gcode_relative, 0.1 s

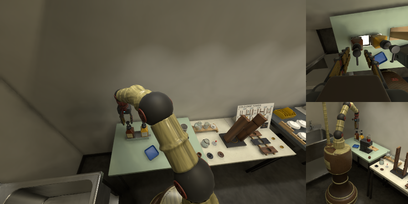R 618 345 1031, 0 0 -100, -5 -100 0, 50. Base. Camera 62 189 1745, 73 -7 -68, -9 -100 0

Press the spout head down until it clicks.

G91 G1 X-2.2 Y-1.8 Z16.0 A0.3 B-0.9 C0.0 S50.3
